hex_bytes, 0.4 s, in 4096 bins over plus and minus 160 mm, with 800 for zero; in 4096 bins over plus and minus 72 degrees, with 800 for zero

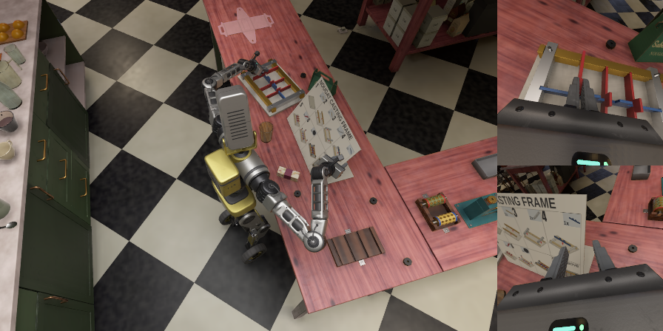R 394 1331 764, 62 53 58, 68 0 -73, 46. L 62 1508 1572, 68 61 41, 52 0 -86, 5. Base. Camera 2547, -3 87 49, 100 3 0

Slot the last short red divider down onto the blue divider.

8008008008008008009427D67FF831800800800FF0800800800
